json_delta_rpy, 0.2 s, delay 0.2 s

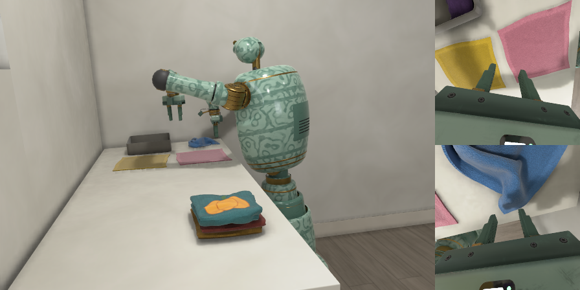R 490 -160 861, -1 -2 -100, 66 -75 1, 44. L 503 171 1011, 0 -3 -100, -98 -22 1, 47. Base. Camera -823 1613 1282, 58 -79 -22, -81 -58 -6

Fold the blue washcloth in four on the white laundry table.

{"right": {"position": {"x": 0.1, "y": 0.2, "z": 0.3}, "rotation": {"roll": 0.0, "pitch": -0.2, "yaw": 0.8}}, "left": {"position": {"x": 0.0, "y": -0.2, "z": 0.7}, "rotation": {"roll": 0.8, "pitch": -0.1, "yaw": -3.7}}}
